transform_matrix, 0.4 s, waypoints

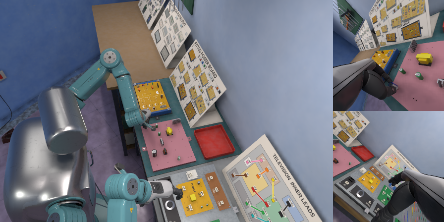R 404 -252 1119, 0 0 -100, 100 0 0, 96, tips 15 -12 123, 21 106 124, 4 106 125. L 460 214 901, 2 4 -100, -49 -87 -4, 3, tips 15 -33 124, 16 -59 125, 6 -44 70. Base. Camera 318 -536 1916, 20 61 -76, 96 -28 3
right matrix: -0.001 1.000 -0.001 0.404 1.000 0.001 0.000 -0.252 0.000 -0.001 -1.000 1.119; gripper: 0.096; thumb: 0.015 -0.012 0.123; index: 0.021 0.106 0.124; middle: 0.004 0.106 0.125
left matrix: 0.873 -0.487 0.020 0.460 -0.487 -0.872 0.039 0.214 -0.002 -0.044 -0.999 0.901; gripper: 0.003; thumb: 0.015 -0.033 0.124; index: 0.016 -0.059 0.125; middle: 0.006 -0.044 0.070
base: 0.000 0.000 0.000

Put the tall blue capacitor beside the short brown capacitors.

right matrix: 0.000 1.000 0.000 0.404 1.000 0.000 0.000 -0.252 0.000 0.000 -1.000 1.120
left matrix: 0.874 -0.486 0.021 0.460 -0.486 -0.873 0.039 0.214 -0.001 -0.045 -0.999 0.922; gripper: 0.000; thumb: 0.017 -0.049 0.119; index: 0.018 -0.045 0.121; middle: 0.006 -0.044 0.065
